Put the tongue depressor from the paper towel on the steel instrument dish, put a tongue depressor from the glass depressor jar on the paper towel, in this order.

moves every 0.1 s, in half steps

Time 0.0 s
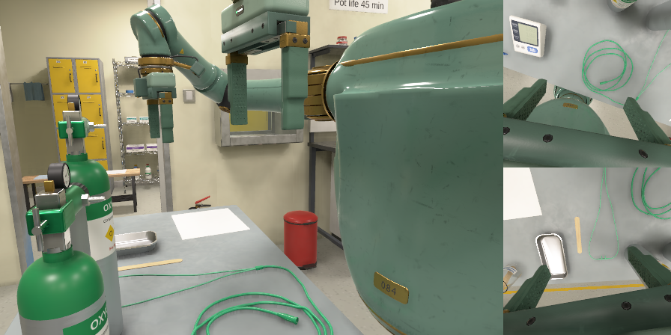C510 R448513427499600500545501411110e483489483 L499501345499600500454500589110e537444284

hold
hold
B498498502
B495496505
B493494507
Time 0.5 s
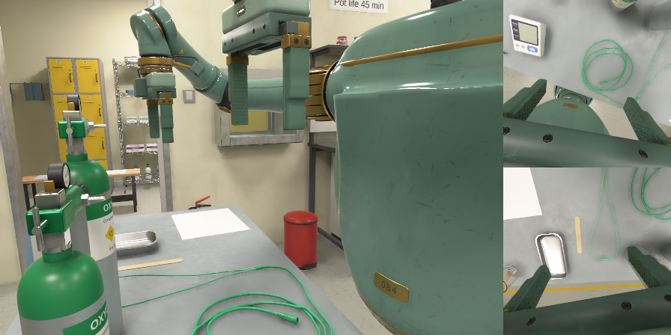C510 R448513427499600500546501411110e482489484 L499502346499600500454500589110e538444284

B492491509
B490489511
R500500500 L500500500 B487488513
B485486515
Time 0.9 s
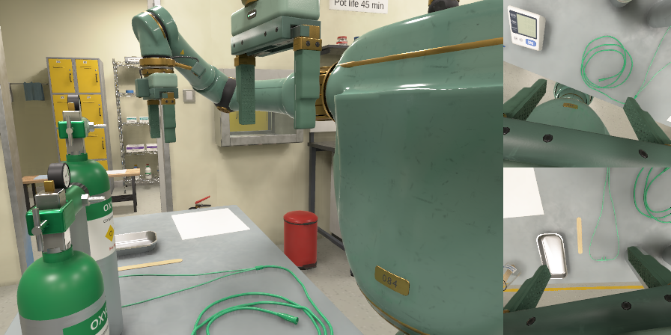C510 R449513429499600500549500413110e481489486 L502502349499600500451500587110e543444289

B483484518
B481482520
B480480521
B479478523
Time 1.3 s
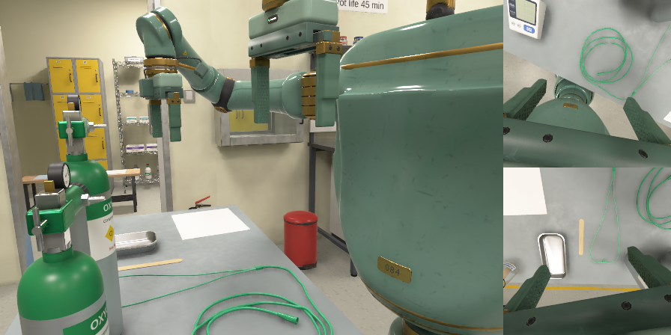C510 R450513432499600500554501416110e478489491 L508502355499600500446500584110e552444298

B477477525
B475475527
B473474528
B472472529
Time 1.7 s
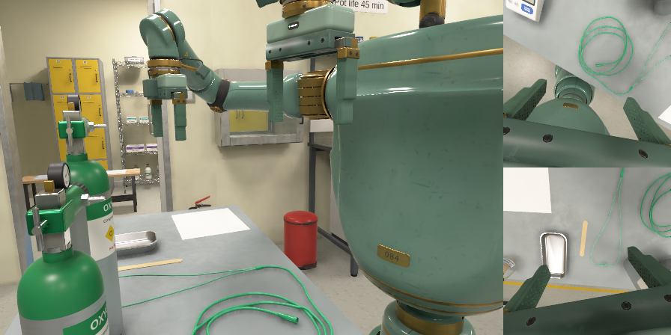C510 R450513436499600500560501420110e474489497 L515502364499600500439500579110e563444311

B471471531
B470470532
B468469533
B468468534
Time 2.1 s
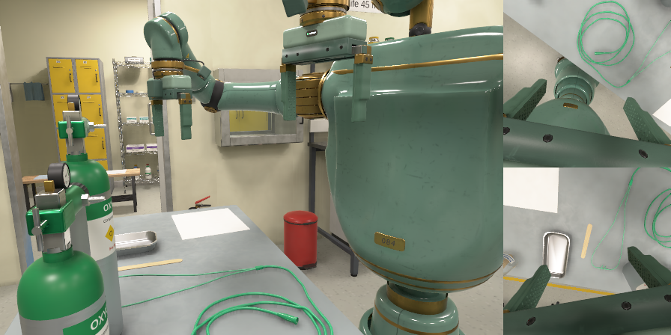C510 R451513441499600500568501427110e469489504 L522502376499600500432500573110e576444327

B467467535
B467466536
B466465536
B465465537
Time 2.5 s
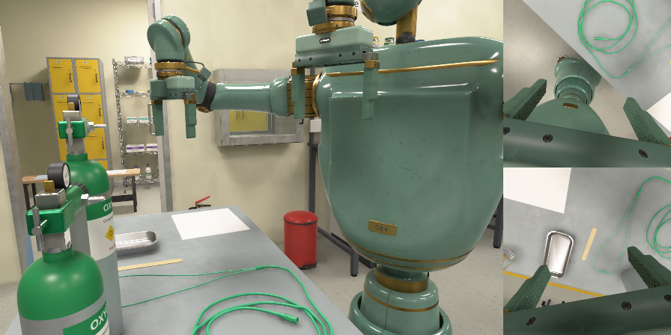C510 R451513447499600500576501435110e461489512 L529502390499600499424500565110e587444348

B465465537
B466465537
B465465538
B465465538
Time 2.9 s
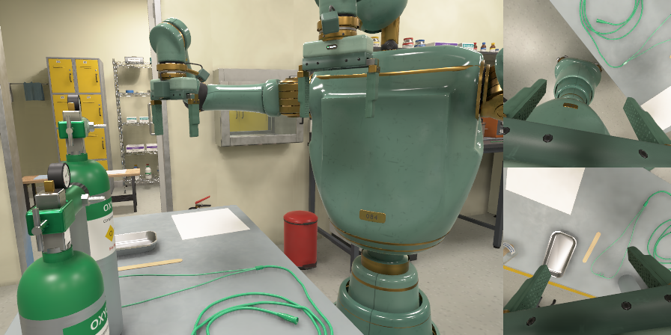C510 R450513452499600500583501444110e453489518 L534502405499600499417500556110e597444370

B465465537
B466465536
B466465536
B466466536
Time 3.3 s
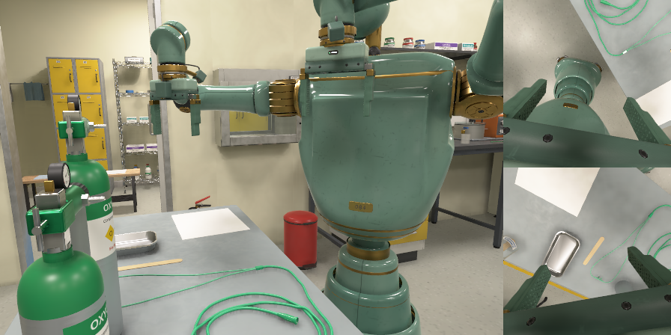C510 R449513458499600500588501453110e444489524 L538502421499600499411500546110e604444393

B467467535
B468468534
B469469533
B471470531
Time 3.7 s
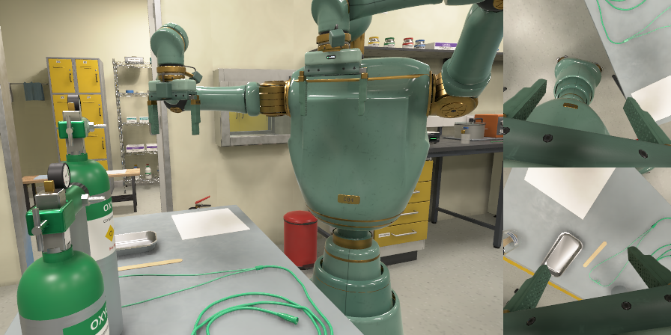C510 R447513464499600500593500463110e436489528 L539501436500600499407500537110e608444415

B471471531
B472473530
B474474528
B476475526
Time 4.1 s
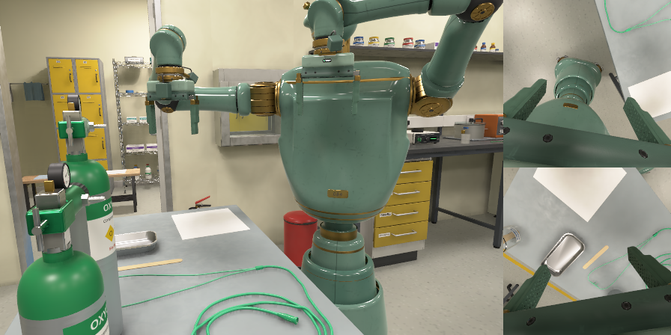C510 R445513468499600499596501472110e428489531 L540501448500600499404500528110e610444434

B477477524
B478479523
B480481521
B482482519
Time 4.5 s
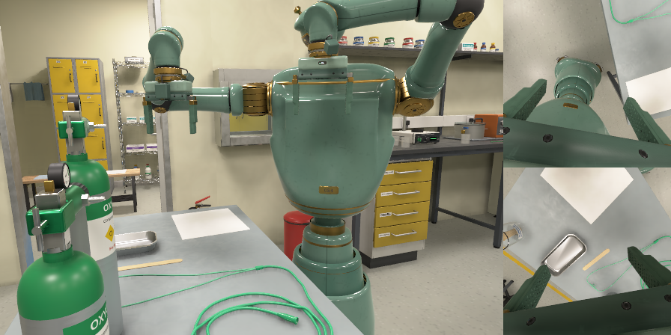C510 R443513471499600499598500479110e422489533 L539501458500600499402500521110e610444449

B484484517
B486486515
B488488513
B489490511
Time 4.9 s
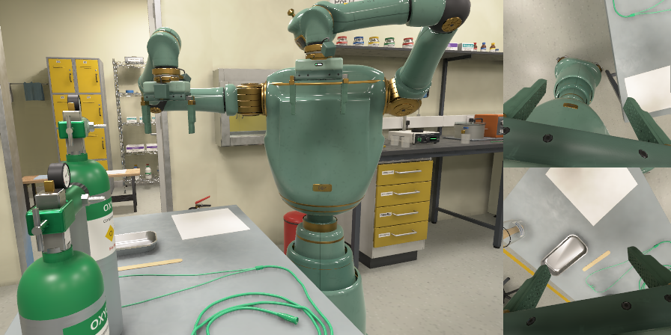C510 R442513473499600499599500483110e417489534 L538501465500600499401500516110e610444458

B491492508
B494495506
B497497504
L501500499 B498498502
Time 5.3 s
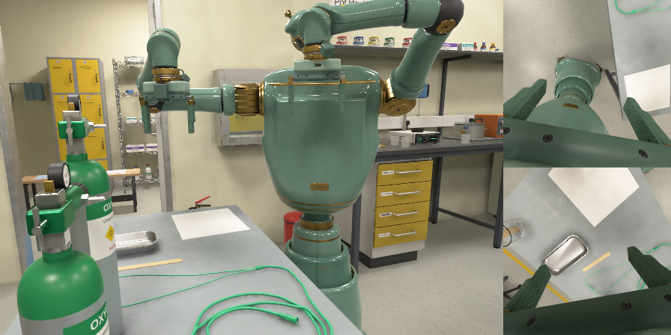C510 R441513474499600499599500485110e415489534 L537501467500600499401500514110e610444463

hold
hold
hold
hold
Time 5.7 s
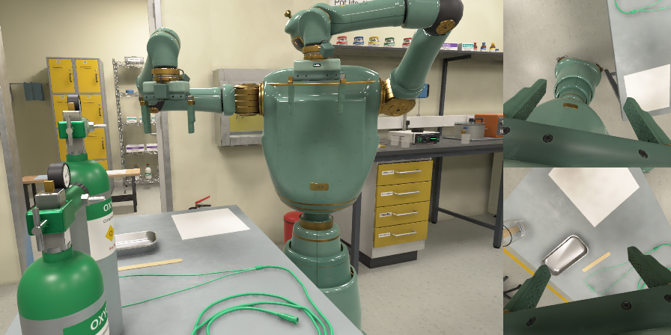C510 R441513474499600499599500485110e415489534 L537501468500600499401500514110e609444463

R500502497500496500469
R499506496500490500460
R498514491500482500460
R497522484500474500467e500502494
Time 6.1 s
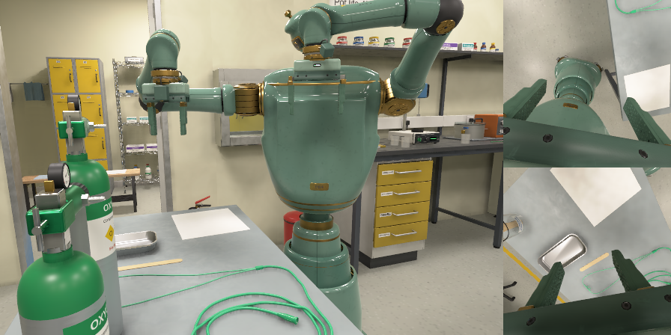C510 R441515473499600500600501493069e415490533 L537501468500600499401500514110e609444463

R497528479500466500500e500504494
R494532476500464500500
R494536476500464500500
R495536473497464500500
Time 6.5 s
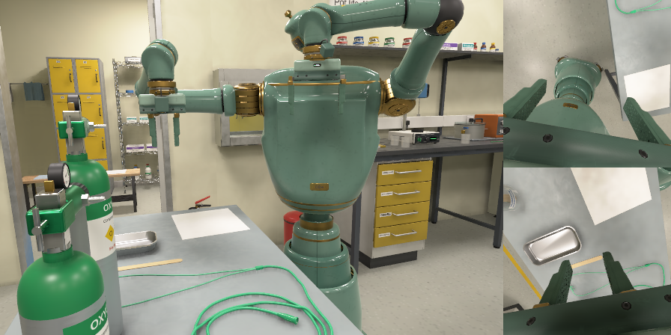C510 R439522467500600500598500519045e416492531 L537501468500600499401500514110e609444463

R495536473497462500500
R493536474500462500500
R496536474500464500500
R496536474499464501500
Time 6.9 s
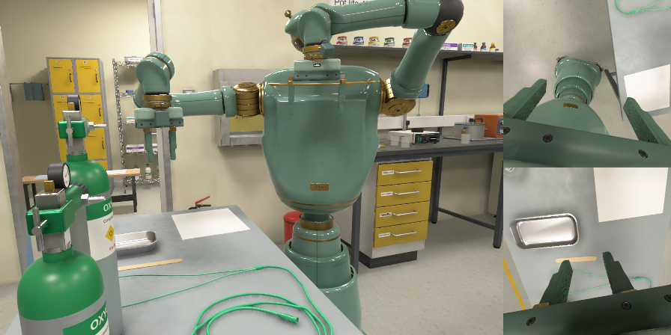C510 R438530461500600500589500546045e417496527 L537501468500600499401500514110e609444463

R495536473497462500500
R495536473499464499500
R495538473500464500500
R493536471499464501500
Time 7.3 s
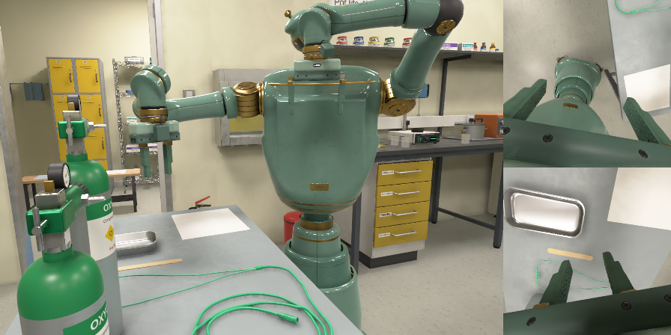C510 R437539455501600500572500569045e418502523 L537501468500600499401500514110e609444463

R495536473499464501500
R495536473499464501500
R495538473499462501500e517538480
R495538473499462501500
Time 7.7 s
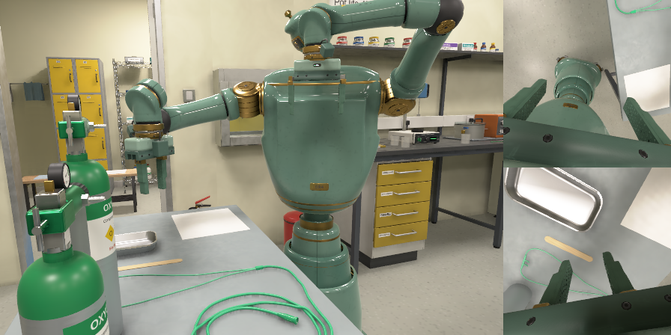C510 R435547449500600500550500587045e421509518 L537501468500600499401500514110e609444463

R495538473500464500500
R495536473500464500500
R493536471499464501500
R493536471499462501500
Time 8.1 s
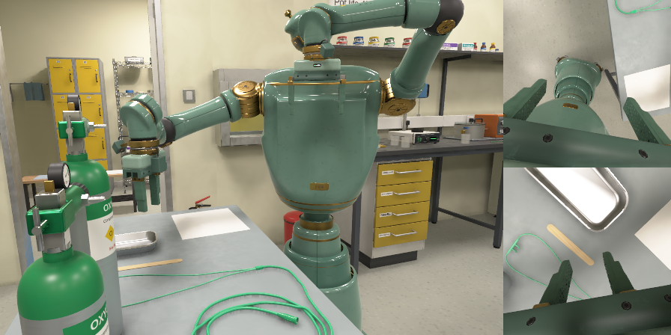C510 R434556442500600501523499597045e426516512 L537502468500600499401500514110e609444463

R493536474497462500500
R495536473497464500500
R495534473499464501500
R495534473499464501500
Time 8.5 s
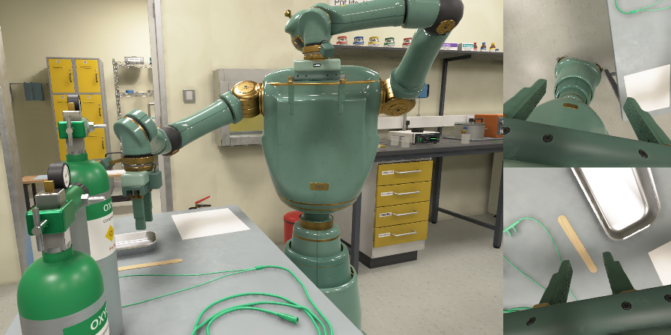C510 R432564436501600501495499600045e431522507 L537501468500600499401500514110e609444463

R494532476499466501500
R494526478499470501500
R497516484499480501500
R499508490499488501500
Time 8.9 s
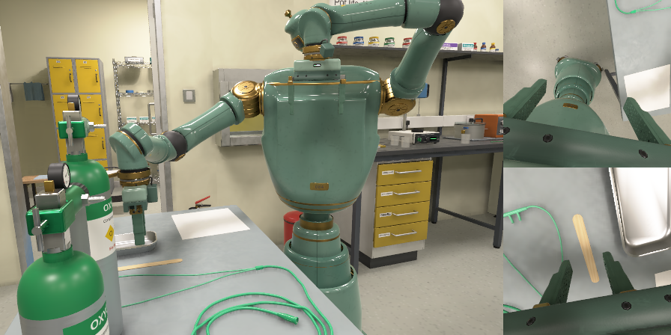C510 R431570432501600501473499596045e436525503 L537502468500600499401500514110e609444463

R499502496499494501500
hold
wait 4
R501498501
hold
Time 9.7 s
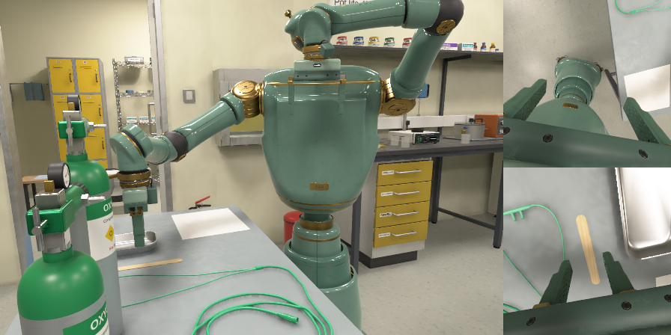C510 R431571431500600500471500596045e436525503 L537502468500600499401500514110e609444463

hold
R504510502500500500497
R508524503500500500491
R514542506
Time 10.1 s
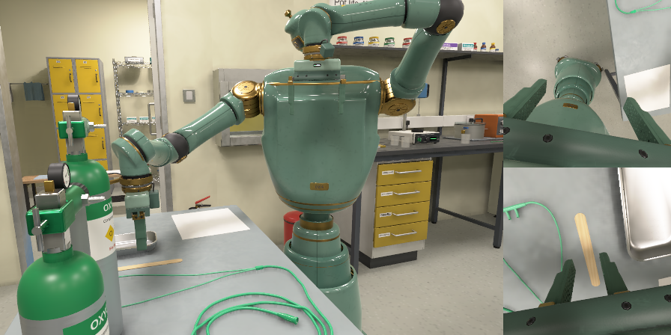C510 R432575431500600500471500596036e437527503 L537502468500600499401500514110e609444463

R518556508500502500495
R515552505
R508542503
R504526502
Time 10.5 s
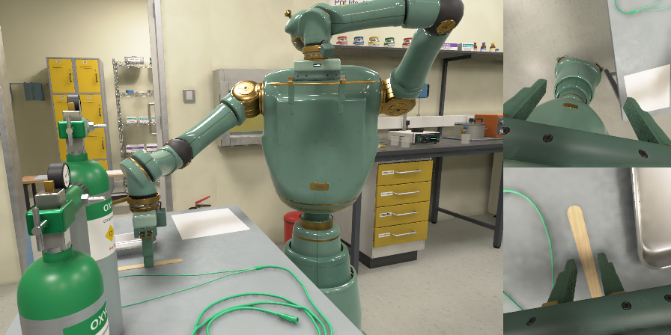C510 R435585432500600501472499596031e439531504 L537502468500600499401500514110e609444463

R501514501
hold
hold
hold
R501502501500500500494
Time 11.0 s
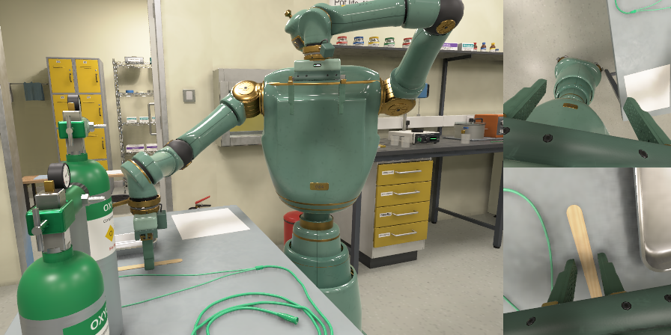C510 R435586432500600500472500596031e439532505 L537502468500600499401500514110e609444463

R501502501500500500482
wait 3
R499500501500500500495
hold
hold
R501490501
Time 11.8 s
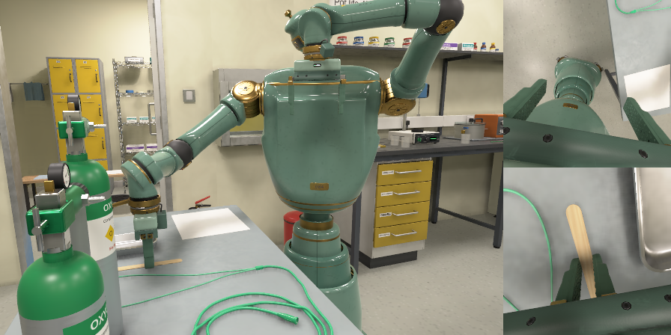C510 R435586433500600500472500596017e439532505 L537502468500600499401500514110e609444463

R500476503e497498500
R491454508
R479438516
R456438531501498499500
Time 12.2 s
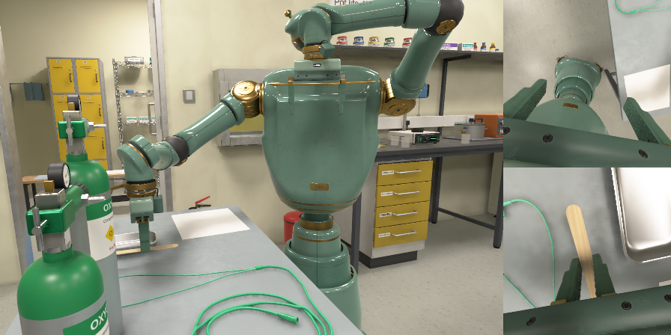C510 R432575435500600500471500596017e436530507 L537501468500600499401500514110e609444463

R435448544501496499500
R425460554
R422472556500496500500
R428492551
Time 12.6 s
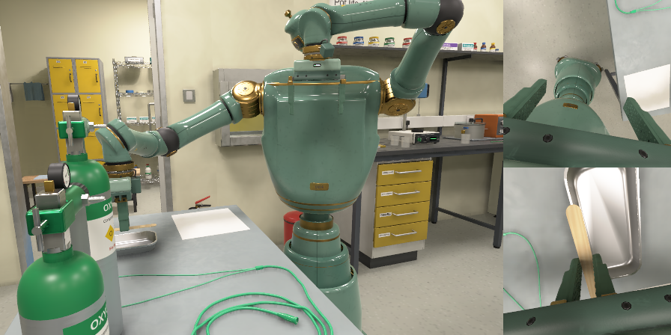C510 R415568447500600500469500595017e427523516 L537501468500600499401500514110e609444463

R438508544500498500500
R457514530500498500500
R476514518
R491510508
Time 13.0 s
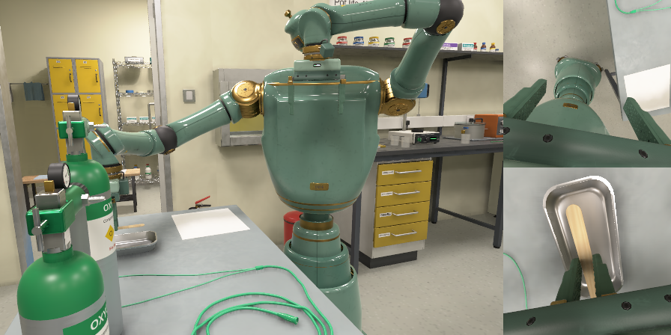C510 R407571453500600500468500595017e425522523 L537502468500600499401500514110e609444463

hold
hold
hold
R501508501
R499520501
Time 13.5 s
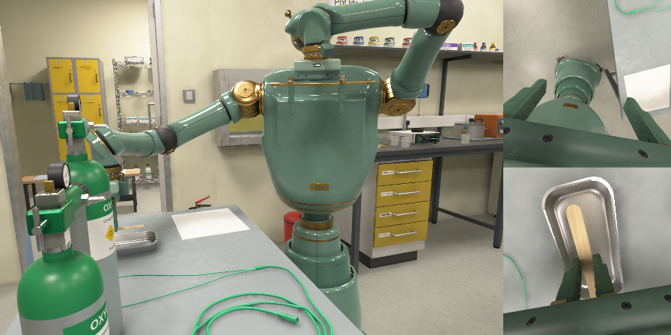C510 R407572453500600500468500595017e425523523 L537501468500600499401500514110e609444463

R497538503
R497550503
R499546501
R500534500
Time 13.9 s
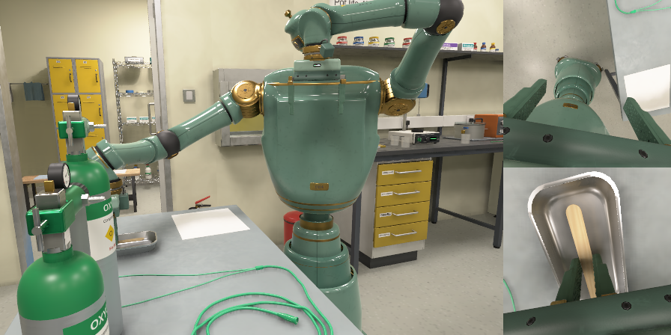C510 R406582453500600500468500595017e427527522 L537502468500600499401500514110e609444463

R500520500
R501510501500500500515
R501504501500500500513
hold
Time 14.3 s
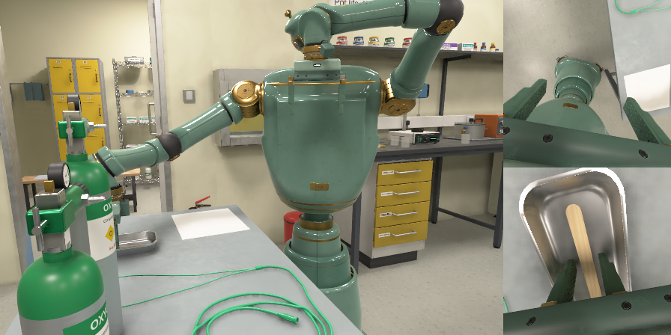C510 R406585453500600500468500595031e428528522 L537501468500600499401500514110e609444463

hold
hold
hold
R499486501
R499470501
